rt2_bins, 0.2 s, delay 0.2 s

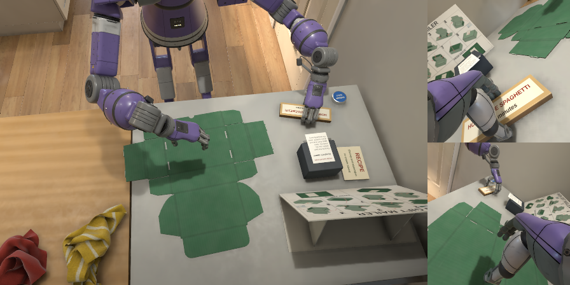R 499 -40 143, 1 0 -100, 10 100 0, 75, tips 15 2 124, 21 92 125, 4 92 125, -12 93 122. L 397 429 18, 3 -1 -100, -93 38 -3, 66, tips 14 -4 124, 21 -86 126, 4 -85 125, -12 -85 122. Base. Camera 963 -50 1030, -45 9 -89, 21 98 -1

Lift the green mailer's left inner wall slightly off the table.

0 128 128 128 128 128 128 55 128 128 128 128 128 128 128 128 128 128 128 128 129 127 136 128 128 127 64 128 128 128 128 128 128 128 128 128 128 128 128 128 128 128
